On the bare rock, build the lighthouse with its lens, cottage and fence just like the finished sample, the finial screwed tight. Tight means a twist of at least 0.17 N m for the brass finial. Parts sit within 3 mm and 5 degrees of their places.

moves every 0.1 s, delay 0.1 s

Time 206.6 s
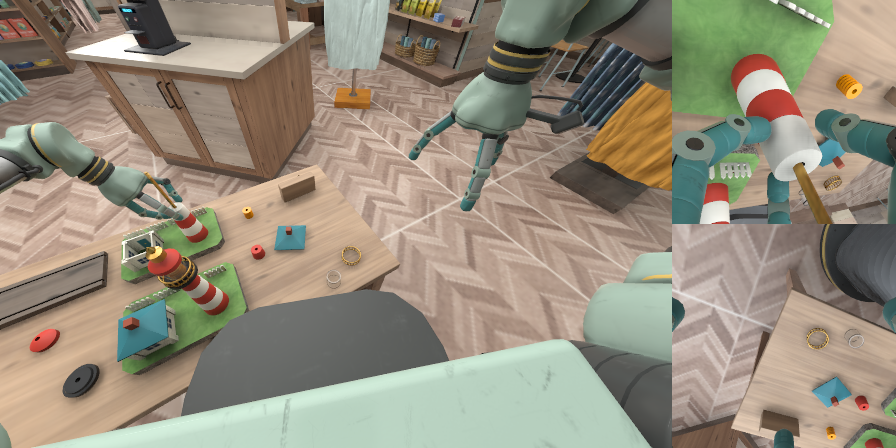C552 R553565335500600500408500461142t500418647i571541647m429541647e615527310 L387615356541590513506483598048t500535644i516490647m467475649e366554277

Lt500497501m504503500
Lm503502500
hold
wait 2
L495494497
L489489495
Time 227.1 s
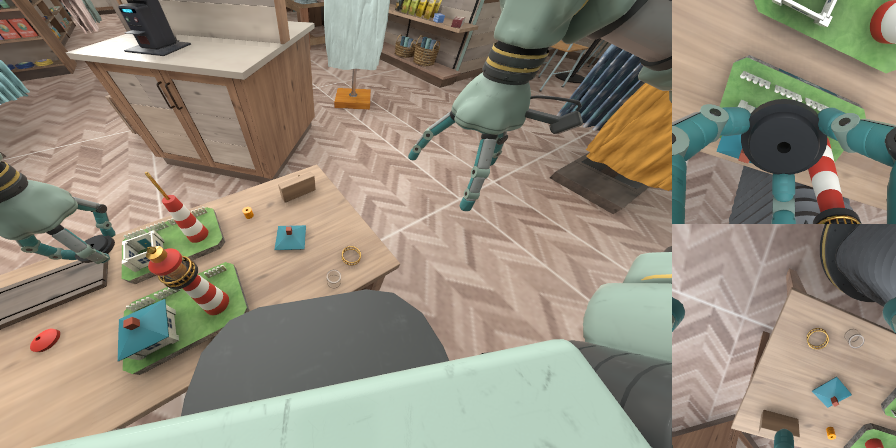C552 R553565335500600500408500461142t500418647i571541647m429541647e615528310 L383591314500600500511500599051t500534645i530483646m472483646e355543247

L522460563e528472566
L520466562
L517473558
L513481549
L509489540
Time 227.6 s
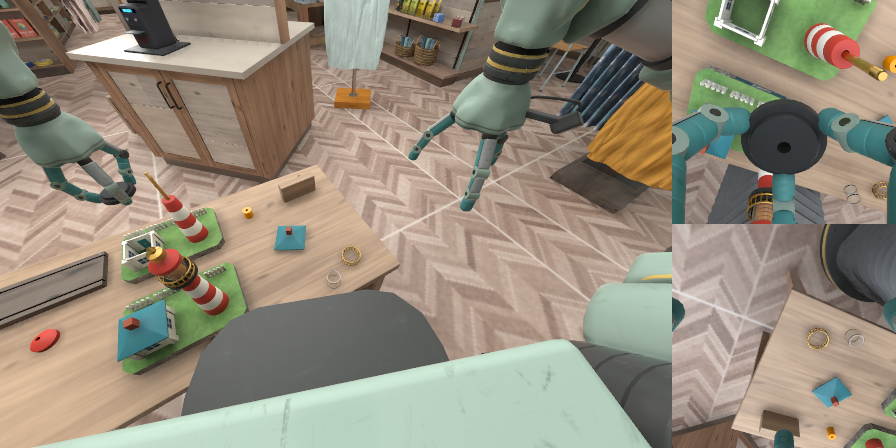C552 R553565335500600500408500461142t500418647i571541647m429541647e615528310 L390577337500600500511500599051t500534645i530483646m472483646e365533270

L506495528
L503498516
hold
hold
hold
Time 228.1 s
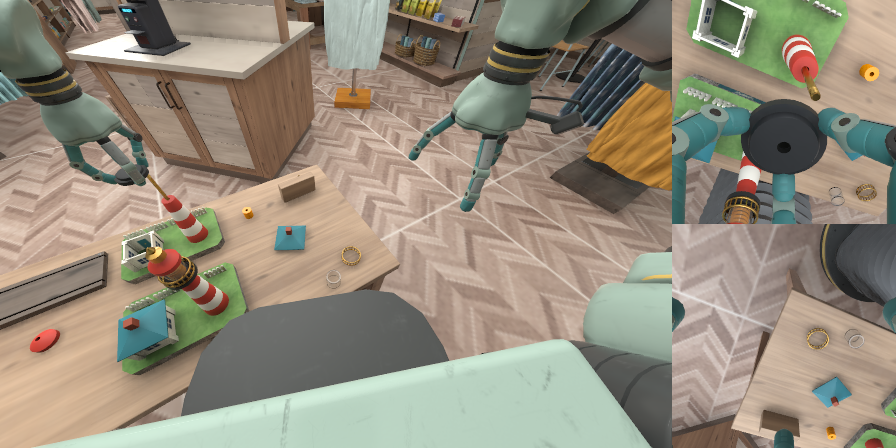C552 R553565335500600500408500461142t500418647i571541647m429541647e615528310 L392576346500600500511500599051t500534645i530483646m472483646e371530280

hold
L500499504500500501500
L499500510
L498501517
L498502521
L498502519i485509495m514509495
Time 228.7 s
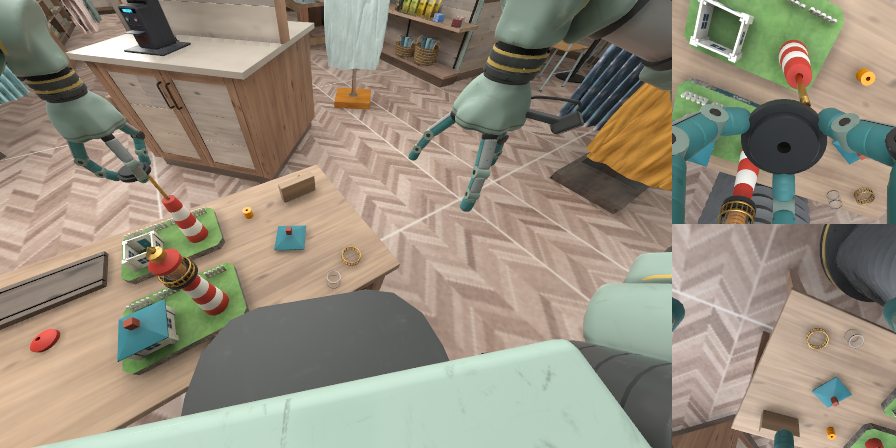C552 R553565335500600500408500461142t500418647i571541647m429541647e615528310 L392576350499600500511500599051t500534645i530483646m472483646e373530282

L498503515
L499505509
L499506504
L500508501
L500508499
